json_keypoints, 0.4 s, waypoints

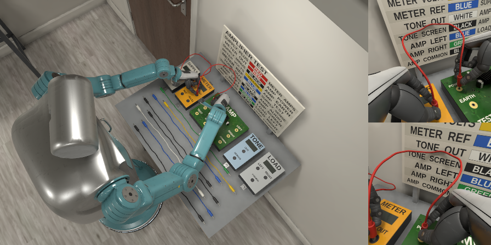R 630 -14 77, -1 52 -85, 100 3 1, 0, tips 16 36 124, 16 59 125, 6 45 65. L 589 78 77, 2 -53 -85, -100 -2 -2, 0, tips 15 -37 124, 16 -59 125, 6 -45 65. Base. Camera 156 -425 1348, 21 30 -93, 81 -58 0
{"right": {"points": [630.5, -76.3, 179.7, 619.7, -14.0, 77.2, 640.0, -13.3, 77.5], "thumb": [15.7, 36.3, 123.9], "index": [16.0, 58.6, 125.3], "middle": [6.4, 44.7, 64.6]}, "left": {"points": [586.5, 141.4, 179.0, 579.3, 78.0, 76.8, 599.4, 78.5, 77.1], "thumb": [15.1, -36.5, 124.1], "index": [15.8, -58.7, 125.4], "middle": [6.2, -44.6, 64.6]}, "base": [0.0, 0.0, 0.000]}

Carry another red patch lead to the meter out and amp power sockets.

{"right": {"points": [631.1, -75.5, 172.6, 620.2, -13.2, 70.1, 640.5, -12.5, 70.4], "thumb": [15.7, 45.3, 120.9], "index": [17.0, 48.6, 122.3], "middle": [6.4, 44.7, 63.6]}, "left": {"points": [585.9, 140.7, 172.0, 578.7, 77.4, 69.8, 598.7, 77.8, 70.1], "thumb": [16.1, -46.5, 121.1], "index": [17.9, -47.7, 122.4], "middle": [6.2, -44.6, 63.6]}, "base": [-0.1, 0.1, 0.000]}
